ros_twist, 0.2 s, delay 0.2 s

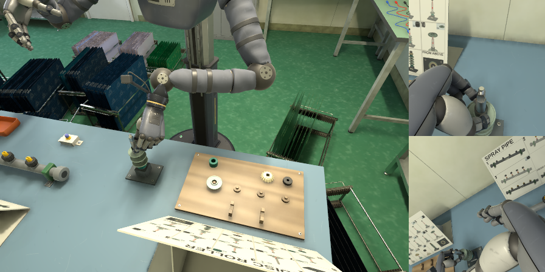R 510 -100 436, -1 90 -44, 93 -15 -33, 96, tips 15 -12 123, 21 106 124, 4 106 125, -13 107 122, -28 104 102. L 550 172 130, 41 -40 -82, -70 -71 0, 9, tips 15 -28 124, 16 -58 126, 7 -45 63, -10 -43 56, -22 -41 51. Base. Camera 840 617 676, -57 -38 -73, -51 86 -4

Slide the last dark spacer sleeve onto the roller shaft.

right_twist: {linear: {x: 0.000, y: 0.000, z: 0.000}, angular: {x: 0.00, y: 0.00, z: 0.00}}
right_gripper: {position: 0.096}
right_thumb: {thumb_x: 0.000, thumb_y: 0.000, thumb_z: 0.000}
right_index: {index_x: 0.000, index_y: 0.000, index_z: 0.000}
right_middle: {middle_x: 0.000, middle_y: 0.000, middle_z: 0.000}
right_ring: {ring_x: 0.000, ring_y: 0.000, ring_z: 0.000}
right_little: {little_x: 0.000, little_y: 0.000, little_z: 0.000}
left_twist: {linear: {x: -0.062, y: 0.064, z: 0.033}, angular: {x: -0.04, y: -0.05, z: 0.17}}
left_gripper: {position: 0.015}
left_thumb: {thumb_x: 0.000, thumb_y: 0.016, thumb_z: 0.001}
left_index: {index_x: -0.005, index_y: -0.017, index_z: 0.002}
left_middle: {middle_x: 0.000, middle_y: 0.000, middle_z: 0.000}
left_ring: {ring_x: 0.000, ring_y: 0.000, ring_z: 0.000}
left_little: {little_x: 0.000, little_y: 0.000, little_z: 0.000}
cmd_vel: {linear: {x: 0.000, y: 0.000}, angular: {z: 0.00}}
